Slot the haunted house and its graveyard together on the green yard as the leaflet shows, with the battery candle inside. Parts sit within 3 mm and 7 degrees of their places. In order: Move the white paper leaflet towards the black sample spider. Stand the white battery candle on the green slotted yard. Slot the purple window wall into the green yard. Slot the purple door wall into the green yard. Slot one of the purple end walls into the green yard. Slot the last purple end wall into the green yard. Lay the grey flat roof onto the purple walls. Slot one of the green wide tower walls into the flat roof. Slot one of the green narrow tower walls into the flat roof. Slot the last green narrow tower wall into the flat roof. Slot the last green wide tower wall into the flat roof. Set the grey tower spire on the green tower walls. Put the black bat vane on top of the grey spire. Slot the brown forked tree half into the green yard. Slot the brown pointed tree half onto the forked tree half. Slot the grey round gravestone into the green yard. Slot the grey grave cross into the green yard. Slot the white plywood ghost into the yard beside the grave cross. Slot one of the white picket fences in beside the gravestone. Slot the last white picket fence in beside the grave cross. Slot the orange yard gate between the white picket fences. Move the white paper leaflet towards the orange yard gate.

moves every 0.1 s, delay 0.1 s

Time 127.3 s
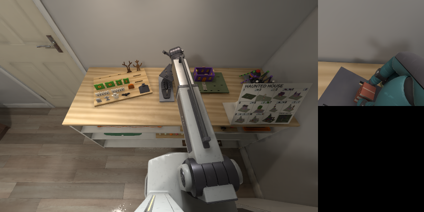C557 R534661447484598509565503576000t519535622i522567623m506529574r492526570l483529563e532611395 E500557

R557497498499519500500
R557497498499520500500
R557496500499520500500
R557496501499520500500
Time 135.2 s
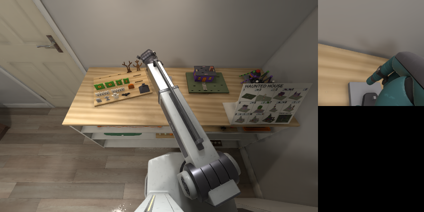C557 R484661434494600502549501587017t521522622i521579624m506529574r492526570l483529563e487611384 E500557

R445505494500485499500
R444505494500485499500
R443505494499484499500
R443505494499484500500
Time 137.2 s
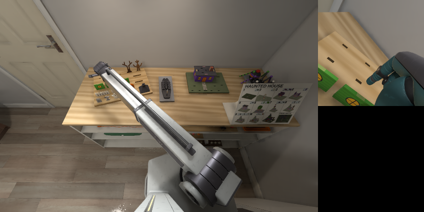C557 R397674423500600500470500595017t521522622i521579624m506529574r492526570l483529563e427622380 E500557

hold
hold
hold
R502499501
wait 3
R500507502i500503500
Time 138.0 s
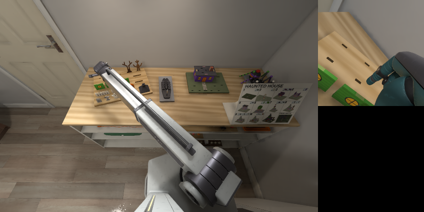C557 R397674423500600500470500595017t521522622i521579624m506529574r492526570l483529563e427622380 E500557

R500514503
R501517503
R501514501
R501509500
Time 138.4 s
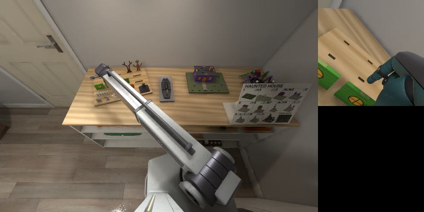C557 R397680423500600500470500595018t521522622i521582624m506529574r492526570l483529563e427627381 E500557

hold
hold
hold
Rt500512500i500494500
Rt499514500i502492500
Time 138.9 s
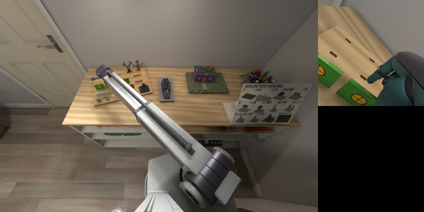C557 R397681423500600500470500595015t521525622i521581624m506529574r492526570l483529563e427628381 E500557

Rt500514500i502489500
Rt500509500i501492500
Rt500504500i500492499
Ri499490498
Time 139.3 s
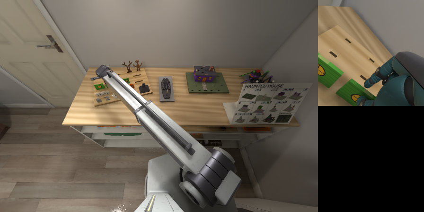C557 R397681423500600500470500595000t521539622i523569624m506529574r492526570l483529563e427628381 E500557

Ri499490498
Ri499495499
Ri499495499
Ri500495499
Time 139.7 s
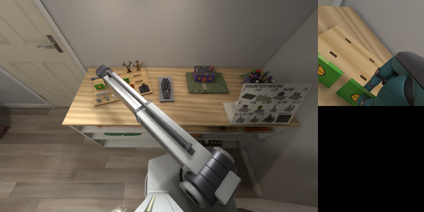C557 R397681423500600500470500595000t521539622i521559622m506529574r492526570l483529563e427628381 E500557

hold
Ri500495499
R501499501t500502500
R501495501t500503499i499495499
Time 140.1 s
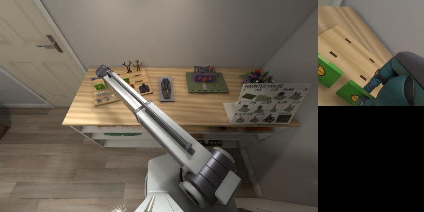C557 R397681423500600500470500595000t521538623i522556621m506529574r492526570l483529563e427628381 E500557

R501490501t500505499
R501481500t501506498i499493498
R501472500t502507497i499490497
R501462500
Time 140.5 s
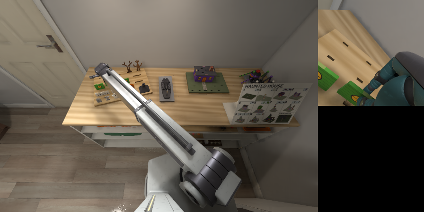C557 R397674423500600500470500595000t521537623i521554621m506529574r492526570l483529563e427621381 E500557

R502456501
R507452501t500503499i501501500
R514454502t499506498i502504501
R527461505t499509498i502504501
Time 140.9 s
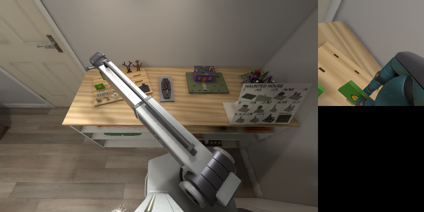C557 R399655424500600500470500595000t521537623i521555621m506529574r492526570l483529563e429605381 E500557

R540469508500501500500t498511497i502504501
R550482509500502500500t499509497
R555493510500502500500t501506498i499498500
R558499510500502500500
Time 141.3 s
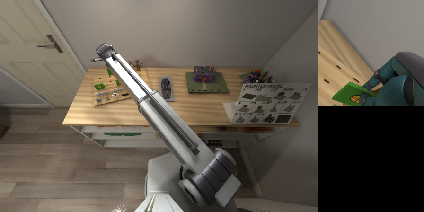C557 R418647427500600500472500596000t519543621i523561623m505529574r492526570l483529563e446598383 E500557

R558500510500502500500
R558500510500502500500
R559501511500502500500
R558501511500502499500
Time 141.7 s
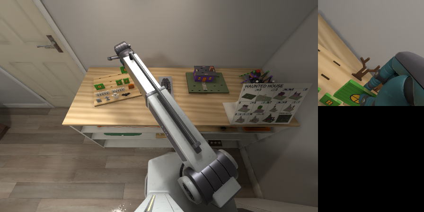C557 R442647431499600500475499597000t520543622i522560622m505529574r492526570l483529563e467599384 E500557

R558501510500502499500
R558500510500502499500
R559500510500502500500
R559500510500502500500
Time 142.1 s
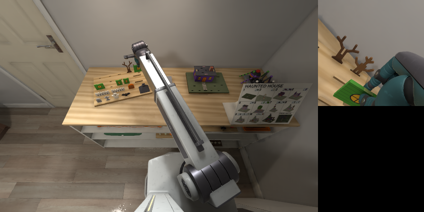C557 R466647435500600501477499597000t520543622i522560622m505529574r492526570l483529563e487599387 E500557

R559501510500502499500
R558501510499502499500
R558501510499502499500
R558500510500502500500
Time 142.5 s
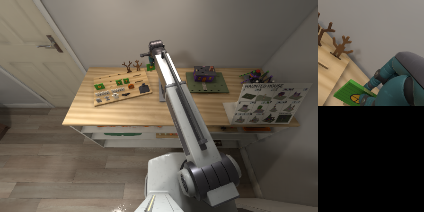C557 R490648439500600500480500598000t520543622i522560622m505529574r492526570l483529563e506599389 E500557

R558500510500502500500
R559501511500502499500
R559501511500502499500
R558500510500502500500
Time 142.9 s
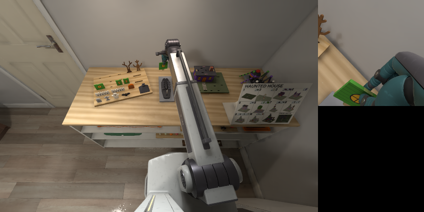C557 R514648444500600500482500598000t520543622i522560622m505529574r492526570l483529563e526600393 E500557

R558500510500502500500
R558501510500503499500
R558501510
R558500510500502499500
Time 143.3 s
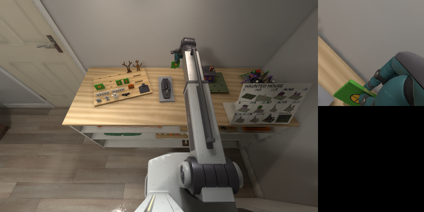C557 R537648448500600500485500599000t520543622i522560622m505529574r492526570l483529563e545600396 E500557

R559500510500502500500
R559501510500502500500
R558501510500502500500
R558501510500502499500
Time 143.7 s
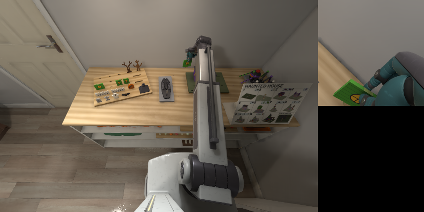C557 R561648452500600500488500599000t520543622i522560622m505529574r492526570l483529563e566600400 E500557

R557500510500502499500
R554500509500502499500
R549502508501502500500
R535506506501502500500
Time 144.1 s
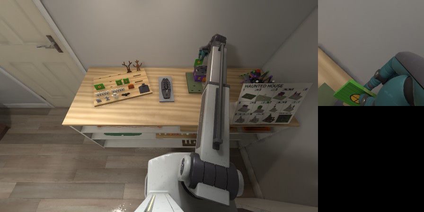C557 R584649455500600500490500600000t520543622i522560622m505529574r492526570l483529563e584600404 E500557

R521510504
R509511502
R503509501
R500505500
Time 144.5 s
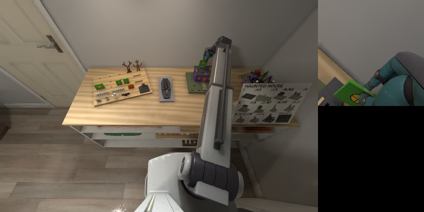C557 R589653457500600500492500600000t520543622i522560622m505529574r492526570l483529563e589603405 E500557

hold
hold
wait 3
R499500500
hold
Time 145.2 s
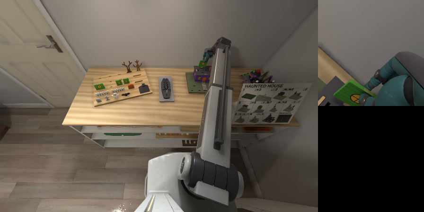C557 R589653456500600500492500600000t520543622i522560622m505529574r492526570l483529563e589604405 E500557

hold
hold
R501501500500502500500
R501501500501504499500
R500501500502505499500
